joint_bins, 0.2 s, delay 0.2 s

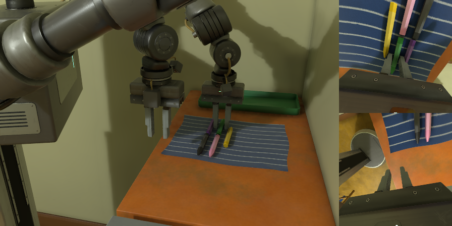R joints 119 23 -101 140 -70 18 138, 357 -153 943, 0 0 -100, 93 -36 0, 26. L joints 115 -6 -127 85 -52 28 71, 541 9 876, 0 0 -100, -93 36 0, 20. Torso joints 637. Base. Camera 337 -831 1283, 6 92 -40, 100 -8 -2

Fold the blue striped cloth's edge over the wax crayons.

128 128 128 128 128 128 128 60 130 129 129 129 127 129 128 46 128 128 128 128
